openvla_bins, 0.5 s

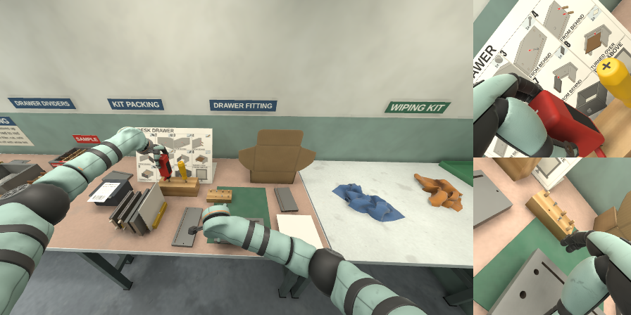R -58 259 606, 1 81 58, 6 -58 81, 81, tips 13 -26 94, 17 105 94, 3 106 95. L -336 23 723, 2 82 58, -12 57 -81, 45, tips 11 -9 104, 17 -66 106, 2 -68 105. Base. Camera 631, 0 -81 -59

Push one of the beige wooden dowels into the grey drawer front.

128 128 128 128 128 128 255 128 128 128 128 128 128 128 128 128 128 128 128 128 128 128 208 129 131 129 128 122 128 129 124 128 128 128 128
